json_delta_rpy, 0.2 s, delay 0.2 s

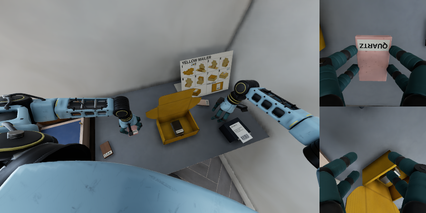R 524 -204 960, -11 17 -98, -99 8 13, 48, tips 19 -32 131, 19 32 131, -19 32 131, -19 -32 131. L 322 245 929, 0 0 -100, -59 80 0, 48, tips 19 33 131, 19 -31 131, -19 -32 131, -19 33 131. Base. Camera 121 21 1548, 52 15 -84, 28 -96 0

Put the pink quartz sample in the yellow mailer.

{"left": {"position": {"x": 22.4, "y": -46.8, "z": -0.6}, "rotation": {"roll": 0.3, "pitch": 0.1, "yaw": -0.3}, "grip": 0.30}}
